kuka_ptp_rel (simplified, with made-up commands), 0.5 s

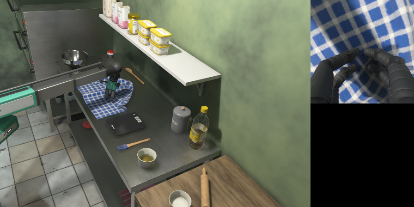R joints -59 200 204 8 -101 -53, 452 734 19, -22 -9 -97, -39 92 1, 7, tips 18 -11 146, 18 11 145, -18 18 146, -18 -17 146. Torso joints 827. Camera 1059 -688 1039, -15 81 -56, 97 24 9

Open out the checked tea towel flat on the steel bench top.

PTP_REL {A1 -0.01, A2 -0.8, A3 -0.8, A4 0.02, A5 0.05, A6 0.00}
GRIP(6.2)
SET_thumb({thumb_x 0.0, thumb_y -1.0, thumb_z 0.2})
SET_index({index_x 0.0, index_y 0.1, index_z 0.4})
SET_ring({ring_x 0.0, ring_y -0.6, ring_z 0.4})
SET_torso({t1 3.8})
